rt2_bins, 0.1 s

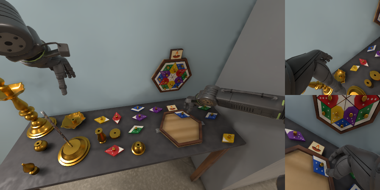R 522 -380 63, -3 11 -99, 96 -26 -5, 22, tips 12 22 104, 20 57 105, 5 57 105, -9 34 55, -18 33 50. L 503 139 342, 0 0 -100, -100 1 0, 81, tips 13 10 103, 18 -89 104, 3 -90 105, -11 -90 102, -24 -88 86. Base. Camera 142 -25 554, 74 -18 -65, -23 -97 0

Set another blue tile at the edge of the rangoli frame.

0 122 106 129 123 127 131 186 128 128 128 128 128 128 128 128 128 128 128 128 128 128 128 128 128 128 128 128 128 0 128 128 128 128 128 128 128 128 128 128 128 128 128 128 128 128 128 128
